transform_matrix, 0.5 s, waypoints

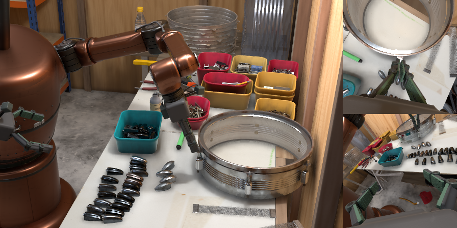R 534 -6 148, 8 87 -48, 95 -22 -23, 138. L 819 361 122, 18 29 -94, 85 -52 0, 4. Camera 1869 -444 941, -73 50 -47, 56 83 0
right matrix: 0.307 0.948 0.082 0.534 0.436 -0.217 0.873 -0.006 0.846 -0.232 -0.480 0.148; gripper: 0.138
left matrix: 0.487 0.855 0.178 0.819 0.803 -0.519 0.294 0.361 0.343 0.000 -0.939 0.122; gripper: 0.004

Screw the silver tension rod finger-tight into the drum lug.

right matrix: 0.308 0.948 0.083 0.534 0.437 -0.219 0.872 -0.006 0.845 -0.232 -0.482 0.148
left matrix: 0.826 0.480 0.295 0.813 0.450 -0.877 0.169 0.367 0.340 -0.007 -0.941 0.121; gripper: 0.000
